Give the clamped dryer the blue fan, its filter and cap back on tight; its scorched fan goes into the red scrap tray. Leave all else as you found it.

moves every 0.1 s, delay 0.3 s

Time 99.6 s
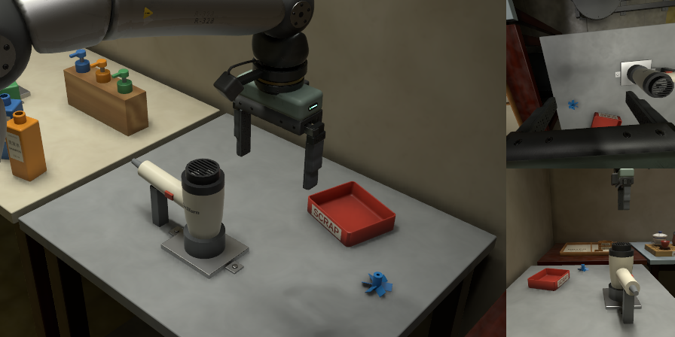C533 R510635455500600500427500568110e437566402

hold
R498500503500508500500
R494501507500519500500
R491503512500528500500
R489504515500534500500
R487505517500537500500
R486505518500540500500
R486505519500543500500
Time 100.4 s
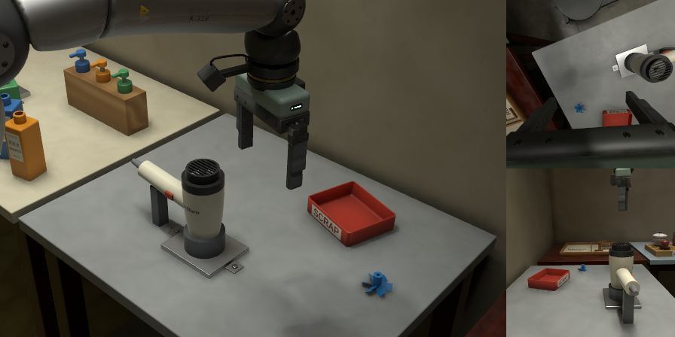C533 R506636460500600500459500591110e436567404

R486506519500544500500
R485506519500546500500
R486506519500547500500
R486506519500547500500
R486506520501548500500
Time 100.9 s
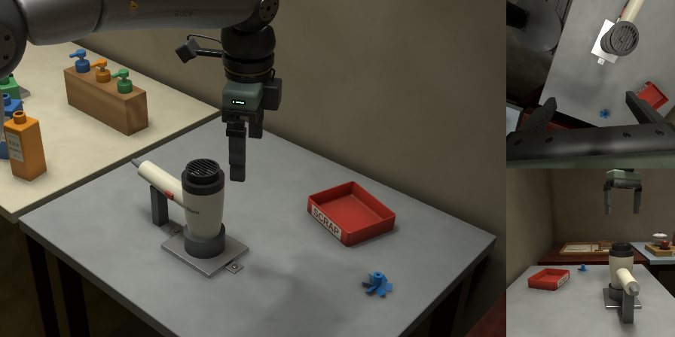C533 R498639470500600500539500592110e434567408

R486506519501548500500
R486506519500546500500
R486506519500545500500
R485506519500543500500
R486506517500540500500
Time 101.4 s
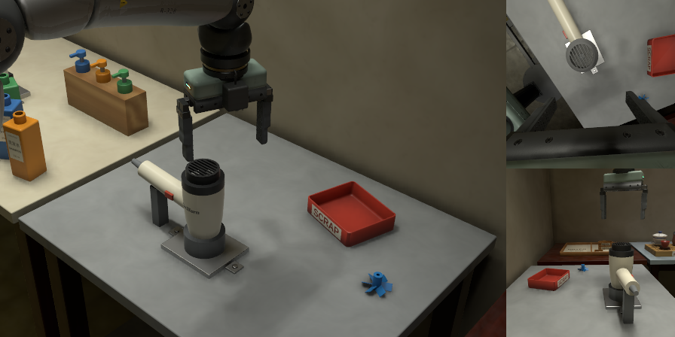C533 R490643482500600500598500518110e432568414

R488506516500538500500
R492505512500531500500
R495503507500521500500e492502510
R497503504500515500500e481504517
R496503504500513500500e473507524
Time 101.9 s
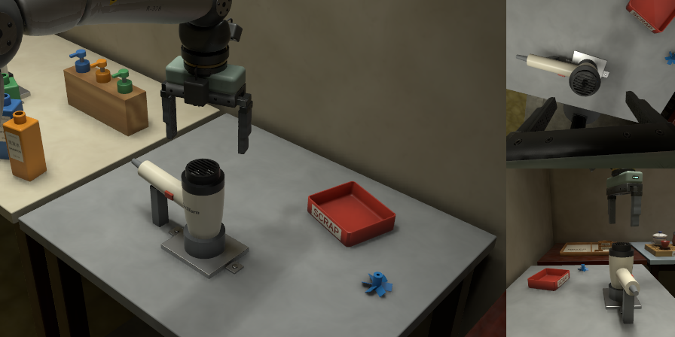C533 R484646490500600500589500455110e430570420

R497501504500510500500e475508521
R499499502500505499500e487505511
hold
R501500499500500500500
hold
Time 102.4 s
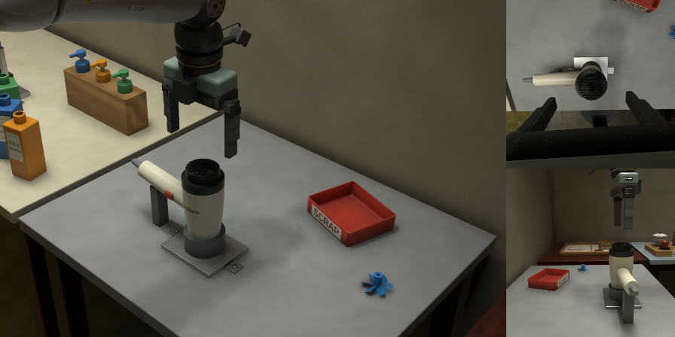C533 R482647492500600500577500437110e419573429

R500507500500500500468
R500521500
R500531499
R500532499
R500524500
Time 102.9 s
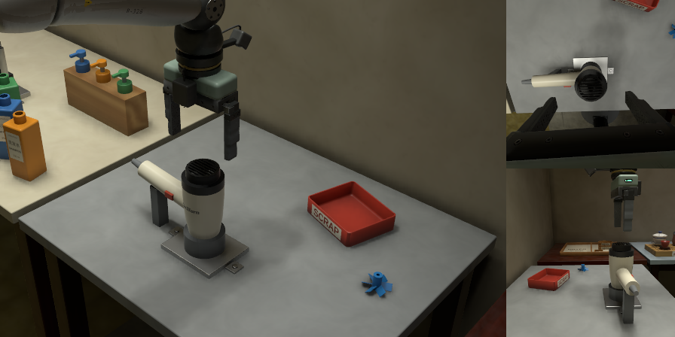C533 R483651492500600500577500436079e419573430

R501513500
R501504500
R500501500
R500500500500500500460
R500500500500500500460
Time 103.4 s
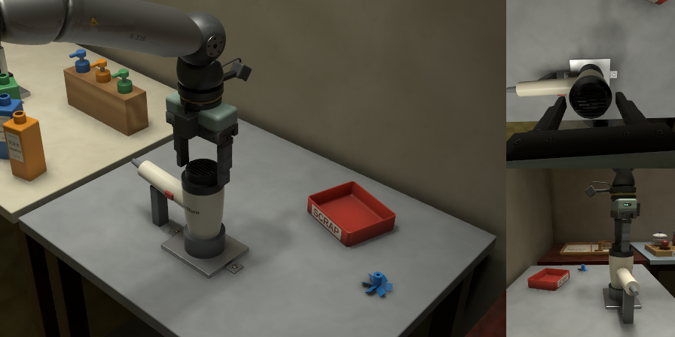C533 R483662492500600500577500436078e420575433

R500500500500500500460
R500500500500500500490
R500500500500498500490
R500500500500483500490
R500500500500466500500
R500500500500454500500
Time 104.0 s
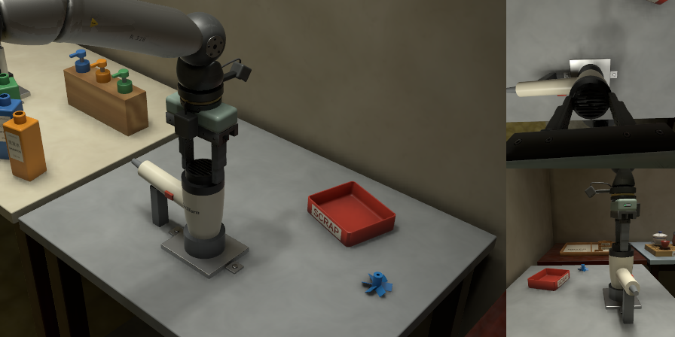C533 R483662492500600500577500437055e420575433

R500500500500448500500
R500500500500446500500
R500500500500446500500
R500500500500446500500
R500500500500446500500
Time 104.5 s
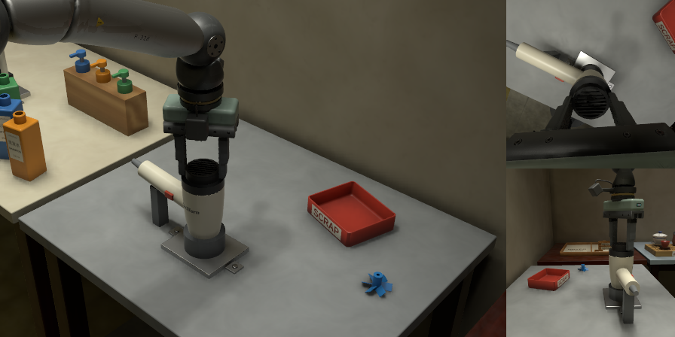C533 R483662492500600500598500518055e424574429

R500500500500446500500
R500500500500446500500
R500500500500446500500
R501500500500446500500
R501500500500446500500
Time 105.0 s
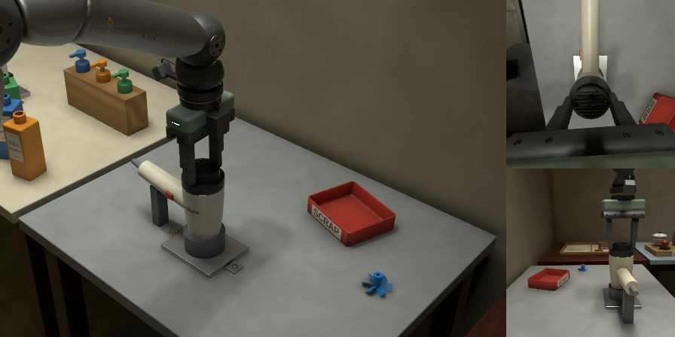C533 R483662492500600500534500594055e429572425

R501500500500446500500
R500500500500446500500
R500500500500446500500
R500500500500445500500
R500500500500446500500
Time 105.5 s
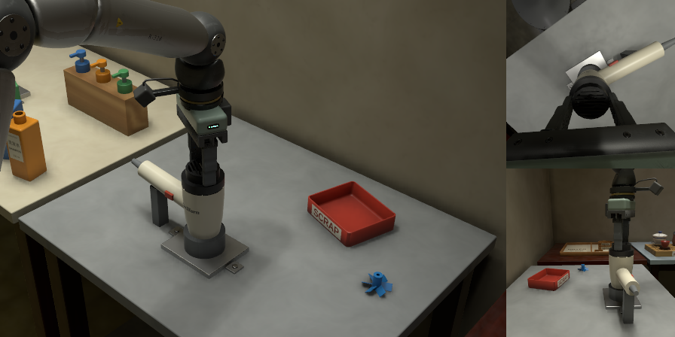C533 R483662492500600500445500583055e433572422

R500500500500446500500
R500500500500446500500
R500500500500446500500
R500500500500446500500
R500500500500446500500
